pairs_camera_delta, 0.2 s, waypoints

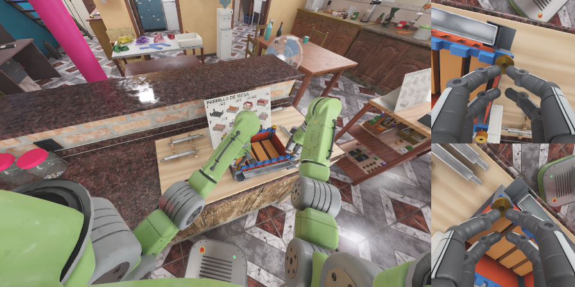R 370 32 706, -5 61 79, -48 68 -55, 5, tips 18 -11 147, 18 11 147, -18 10 147, -18 -10 147. L 94 83 666, -2 59 81, -87 38 -30, 5, tips 18 11 147, 18 -11 146, -18 -11 146, -18 11 147. Base. Camera 1661, 0 -63 -78

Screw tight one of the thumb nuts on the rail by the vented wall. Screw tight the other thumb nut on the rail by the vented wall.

R: position x=+1 y=+16 z=-11 rotation rx=+0.3 ry=-35.3 rz=-44.0 grip=+1 thumb thumb_x=+0 thumb_y=+0 thumb_z=+0 index index_x=+0 index_y=+0 index_z=+0 middle middle_x=+0 middle_y=+0 middle_z=+1 ring ring_x=+0 ring_y=+0 ring_z=+1 | L: position x=-11 y=+12 z=-10 rotation rx=-0.1 ry=-35.3 rz=-43.9 grip=+1 thumb thumb_x=+0 thumb_y=+0 thumb_z=+0 index index_x=+0 index_y=+0 index_z=+1 middle middle_x=+0 middle_y=+0 middle_z=+1 ring ring_x=+0 ring_y=+0 ring_z=+0 | base forward=+0 left=-1 turn_left=+0.0
